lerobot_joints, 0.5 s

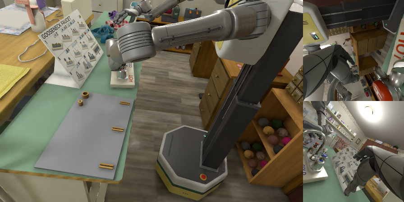R joints 58 66 -87 87 21 31 52, 698 -210 1031, 27 55 -79, 35 70 62, 104, tips 9 -10 133, 25 112 135, 6 113 135, -11 113 131. L joints 69 48 -103 90 -11 54 -15, 510 5 977, 15 -87 -47, 99 16 0, 22, tips 14 -24 134, 16 -78 135, 7 -47 80, -11 -43 71. Torso joints 816. Base. Camera 273 934 1479, 11 -75 -66, -96 -25 12
{"right_j1.pos": 58.4, "right_j2.pos": 65.8, "right_j3.pos": -86.6, "right_j4.pos": 87.0, "right_j5.pos": 20.7, "right_j6.pos": 31.1, "right_j7.pos": 51.9, "right_grip.pos": 100, "right_thumb_x.pos": 8.8, "right_thumb_y.pos": -10.0, "right_thumb_z.pos": 133.1, "right_index_x.pos": 24.9, "right_index_y.pos": 112.3, "right_index_z.pos": 134.9, "right_middle_x.pos": 6.5, "right_middle_y.pos": 112.7, "right_middle_z.pos": 135.3, "right_ring_x.pos": -11.4, "right_ring_y.pos": 113.2, "right_ring_z.pos": 131.3, "left_j1.pos": 69.5, "left_j2.pos": 48.3, "left_j3.pos": -103.2, "left_j4.pos": 90.1, "left_j5.pos": -10.7, "left_j6.pos": 53.8, "left_j7.pos": -14.8, "left_grip.pos": 21, "left_thumb_x.pos": 14.2, "left_thumb_y.pos": -24.0, "left_thumb_z.pos": 133.6, "left_index_x.pos": 16.4, "left_index_y.pos": -77.6, "left_index_z.pos": 135.1, "left_middle_x.pos": 6.5, "left_middle_y.pos": -46.9, "left_middle_z.pos": 79.9, "left_ring_x.pos": -10.8, "left_ring_y.pos": -43.1, "left_ring_z.pos": 71.1, "t1.pos": 815.9, "forward.pos": 0.0, "left.pos": 0.0, "turn_left.pos": 0.0}

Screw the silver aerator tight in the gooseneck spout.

{"right_j1.pos": 58.3, "right_j2.pos": 65.8, "right_j3.pos": -86.5, "right_j4.pos": 87.1, "right_j5.pos": 20.7, "right_j6.pos": 31.0, "right_j7.pos": 51.9, "right_grip.pos": 100, "right_thumb_x.pos": 8.8, "right_thumb_y.pos": -9.9, "right_thumb_z.pos": 133.1, "right_index_x.pos": 24.9, "right_index_y.pos": 112.2, "right_index_z.pos": 134.9, "right_middle_x.pos": 6.5, "right_middle_y.pos": 112.7, "right_middle_z.pos": 135.4, "right_ring_x.pos": -11.4, "right_ring_y.pos": 113.0, "right_ring_z.pos": 131.4, "left_j1.pos": 66.8, "left_j2.pos": 51.5, "left_j3.pos": -101.1, "left_j4.pos": 96.5, "left_j5.pos": -9.9, "left_j6.pos": 44.1, "left_j7.pos": -13.1, "left_grip.pos": 4, "left_thumb_x.pos": 15.0, "left_thumb_y.pos": -37.0, "left_thumb_z.pos": 132.1, "left_index_x.pos": 17.5, "left_index_y.pos": -63.6, "left_index_z.pos": 133.3, "left_middle_x.pos": 6.6, "left_middle_y.pos": -46.9, "left_middle_z.pos": 75.9, "left_ring_x.pos": -10.8, "left_ring_y.pos": -43.1, "left_ring_z.pos": 68.1, "t1.pos": 815.9, "forward.pos": 0.1, "left.pos": -0.1, "turn_left.pos": 0.0}
